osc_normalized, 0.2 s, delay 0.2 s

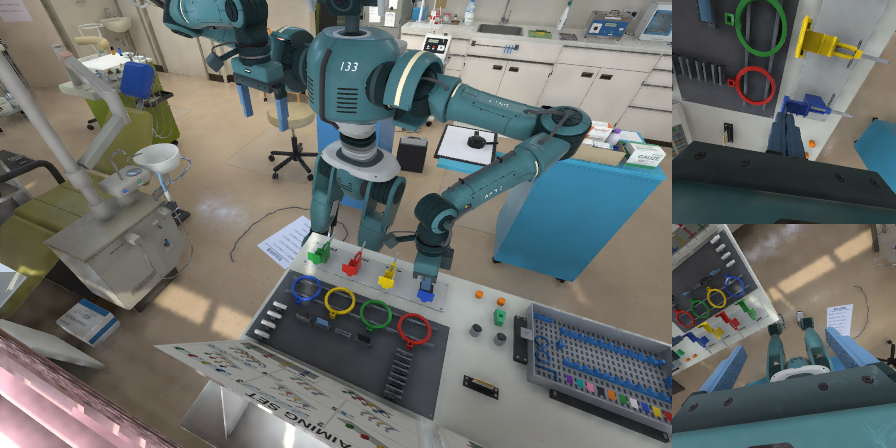R 352 -4 1228, 0 0 -100, 0 -100 0, 110. L 320 448 944, -3 12 -99, -97 -26 0, 0. Base. Camera 780 549 1533, -57 -46 -69, -63 78 0

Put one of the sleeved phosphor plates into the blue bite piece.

[0.000, 0.000, 0.000, 0.000, 0.000, 0.000, -1.00, -0.004, 0.018, -0.030, -0.094, -0.039, 0.002, 1.00, 0.000, 0.000, 0.000]
